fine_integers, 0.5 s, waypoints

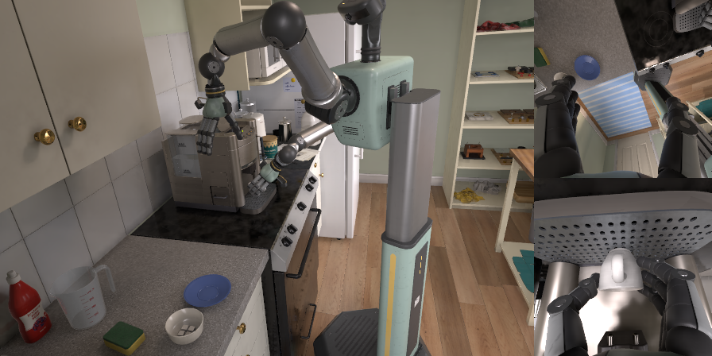R 551 123 74, 65 28 -71, -40 92 -1, 54, tips 0 -39 145, 23 27 146, 0 32 147, -23 28 147. L 313 472 436, 0 0 -100, 0 -100 0, 126, tips 0 76 145, 23 -74 147, 0 -74 147, -23 -74 147. Base. Camera -551 1174 790, 64 -65 -41, -74 -67 -9
55116,12298,7434,-4865,23134,1892,5364,0,-3944,14496,2303,2712,14624,0,3190,14690,-2303,2796,14652,31344,47190,43631,31395,-4,-38,12610,0,7571,14488,2303,-7406,14654,0,-7406,14654,-2303,-7406,14654,0,0,0

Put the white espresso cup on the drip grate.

55142,12242,7145,-4903,23106,1987,3914,0,-2732,14321,2303,2328,14552,0,2386,14574,-2303,2125,14482,31312,47141,43653,31401,-4,-40,12610,0,7573,14486,2303,-7409,14653,0,-7409,14652,-2303,-7410,14652,-6,12,3
